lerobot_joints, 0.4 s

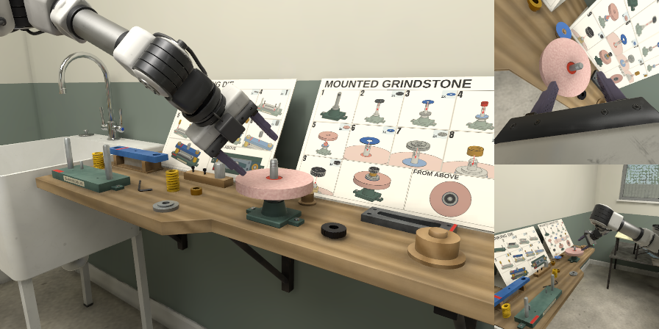R joints -46 115 101 126 129 66 10, 787 -96 144, 76 3 -65, 63 -31 71, 74. Torso joints 635. Base. Camera 377 -598 277, 60 77 -23, 79 -62 -2
{"j1.pos": -45.6, "j2.pos": 114.5, "j3.pos": 100.9, "j4.pos": 125.5, "j5.pos": 129.0, "j6.pos": 66.1, "j7.pos": 9.8, "grip.pos": 67, "t1.pos": 635.2, "forward.pos": 0.0, "left.pos": 0.0, "turn_left.pos": 0.0}

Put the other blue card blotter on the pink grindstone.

{"j1.pos": -48.5, "j2.pos": 107.4, "j3.pos": 93.9, "j4.pos": 110.7, "j5.pos": 106.1, "j6.pos": 64.0, "j7.pos": 47.5, "grip.pos": 67, "t1.pos": 634.8, "forward.pos": 0.0, "left.pos": 0.0, "turn_left.pos": 0.0}
